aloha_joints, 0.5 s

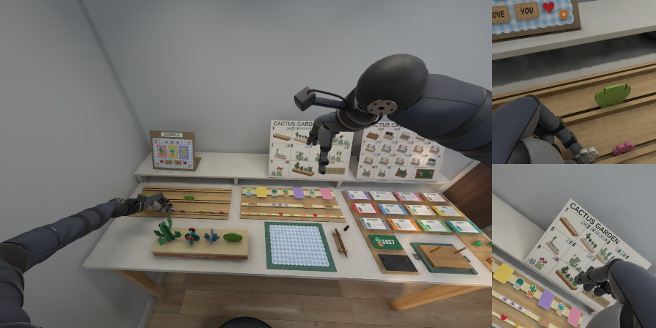R joints 100 46 -71 121 -107 98 -110, 487 -149 467, 0 0 -100, 100 0 0, 96, tips 15 -12 123, 21 106 124, 4 106 125, -13 107 122, -28 104 102. L joints 41 59 -72 60 139 -27 -31, 559 414 37, 2 -53 -85, -100 -8 3, 0, tips 15 -40 124, 16 -57 125, 6 -44 70, -10 -40 62, -21 -39 56. Torso joints 810. Base. Head 5 41. Camera 135 7 729, 75 6 -66, 8 -100 0
[0.708, 1.036, -1.258, 1.052, 2.434, -0.464, -0.548, 0.00, 0.015, -0.040, 0.124, 0.016, -0.057, 0.125, 0.006, -0.044, 0.070, -0.010, -0.040, 0.062, -0.021, -0.039, 0.056, 1.743, 0.797, -1.239, 2.103, -1.861, 1.717, -1.911, 1.00, 0.015, -0.012, 0.123, 0.021, 0.106, 0.124, 0.004, 0.106, 0.125, -0.013, 0.107, 0.122, -0.028, 0.104, 0.102, 0.810, 0.000, 0.000, 0.000, 0.080, 0.719]

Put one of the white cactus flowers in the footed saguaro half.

[0.799, 1.045, -1.252, 1.094, 2.345, -0.703, -0.629, 0.00, 0.015, -0.043, 0.123, 0.016, -0.054, 0.124, 0.006, -0.044, 0.069, -0.010, -0.041, 0.062, -0.021, -0.040, 0.055, 1.743, 0.797, -1.239, 2.104, -1.861, 1.717, -1.911, 1.00, 0.015, -0.012, 0.123, 0.021, 0.106, 0.124, 0.004, 0.106, 0.125, -0.013, 0.107, 0.122, -0.028, 0.104, 0.102, 0.810, 0.000, 0.000, 0.000, 0.082, 0.721]
